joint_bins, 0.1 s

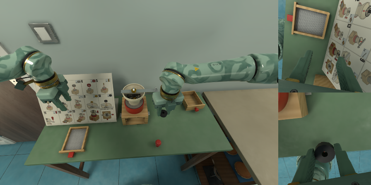R joints 96 36 -106 114 -121 91 44, 399 -135 1002, -1 0 -100, 12 -99 -1, 35. L joints 96 58 -98 106 -122 101 -73, 450 296 1041, 0 0 -100, 100 -1 0, 44. Torso joints 402. Base. Camera 125 -5 1438, 68 -5 -73, -7 -100 0

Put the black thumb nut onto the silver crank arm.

135 117 129 114 137 132 102 0 128 128 128 128 128 128 128 103 128 128 128 128
